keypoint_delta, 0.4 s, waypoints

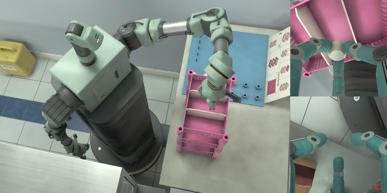R -573 1949 451, 2 100 7, 97 0 -23, 40, tips 0 -28 147, 24 14 147, -24 14 147. L 162 1109 454, 0 100 0, -8 0 -100, 20, tips 0 16 145, 16 -10 146, -17 -10 146. Base. Camera 2428, -8 92 39, 100 8 0

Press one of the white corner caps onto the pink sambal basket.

R500500500496500501505500499t500500500m500500500 L541514385511500496493500505t500471481i464521469m538520468 B500500500
